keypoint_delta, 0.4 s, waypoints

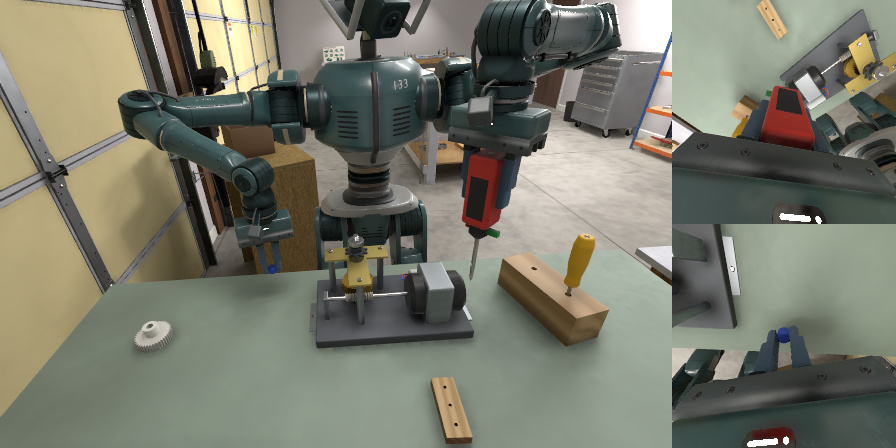R -169 438 606, 1 100 0, -95 1 -30, 17. L 203 219 453, 0 100 0, -64 0 77, 42. Base. Camera 526, -3 49 87, 100 6 0

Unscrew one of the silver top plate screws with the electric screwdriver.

R464560509485499489515499510 L429487453525500500479500496 B500500500
